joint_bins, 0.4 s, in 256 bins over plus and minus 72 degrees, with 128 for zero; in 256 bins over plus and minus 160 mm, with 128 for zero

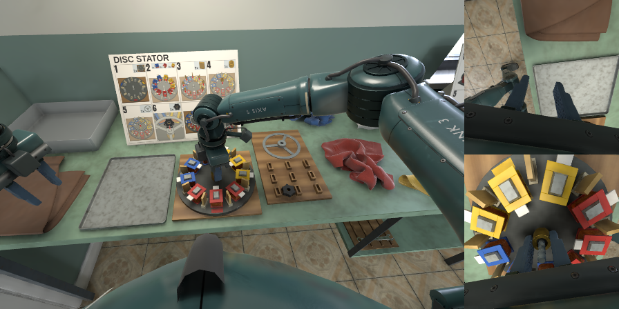R joints 92 9 -111 79 -84 70 -36, 481 0 50, 0 0 -100, -97 -25 0, 27. L joints 91 77 -91 114 -90 90 -75, 393 364 148, 1 0 -100, 93 -37 1, 41. Torso joints 379. Base. Camera 109 -9 508, 69 -7 -72, -11 -99 0

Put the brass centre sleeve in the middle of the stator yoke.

128 128 128 128 128 128 128 97 128 128 128 128 128 128 128 95 128 128 128 128
